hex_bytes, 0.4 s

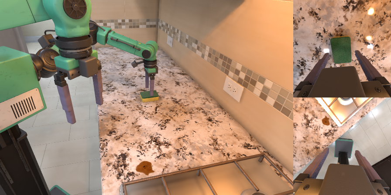R -142 265 376, 0 100 0, -51 0 -86, 80. L 25 502 900, 0 100 0, 26 0 -97, 80. Camera 562, 1 52 85, 100 -2 0

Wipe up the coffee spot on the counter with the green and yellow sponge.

80080080080080080000080580C9AA8007FC7EE000
